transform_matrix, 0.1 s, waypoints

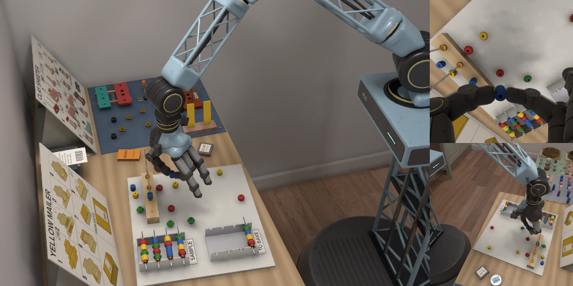R 777 52 139, -2 2 -100, -79 61 3, 12, tips 0 -20 158, 30 100 174, 0 15 160, -30 102 174. Camera 841 1237 1228, -12 -76 -63, -99 16 0
matrix: -0.611 -0.791 -0.018 0.777 -0.791 0.611 0.021 0.052 -0.005 0.027 -1.000 0.139; gripper: 0.012; thumb: 0.000 -0.020 0.158; index: 0.030 0.100 0.174; middle: 0.000 0.015 0.160; ring: -0.030 0.102 0.174

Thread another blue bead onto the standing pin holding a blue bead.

matrix: -0.612 -0.791 -0.020 0.839 -0.791 0.612 0.021 0.041 -0.004 0.028 -1.000 0.181; gripper: 0.000; thumb: 0.000 -0.017 0.156; index: 0.030 0.098 0.176; middle: 0.000 0.010 0.158; ring: -0.030 0.101 0.174
